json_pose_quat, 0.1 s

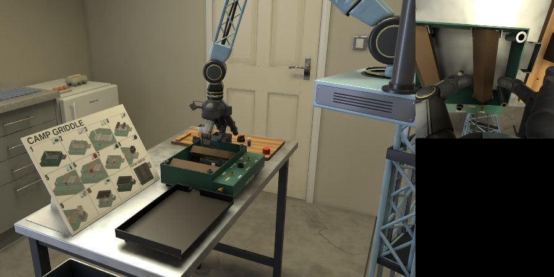R 564 256 101, 0 0 -100, 35 -94 0, 52, tips 0 -38 161, 30 124 157, 0 36 163, -30 124 158. Base. Camera -452 1228 611, 70 -64 -33, -68 -74 -1
{"arm": {"position": [0.564, 0.256, 0.101], "rotation": [0.000, -0.984, -0.177, 0.002], "gripper": 0.052, "thumb": [0.000, -0.038, 0.161], "index": [0.030, 0.124, 0.157], "middle": [0.000, 0.036, 0.163], "ring": [-0.030, 0.124, 0.158]}, "base": [0.000, 0.000, 0.000]}

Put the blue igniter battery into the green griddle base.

{"arm": {"position": [0.564, 0.256, 0.103], "index": [0.030, 0.124, 0.158], "ring": [-0.030, 0.124, 0.157]}}
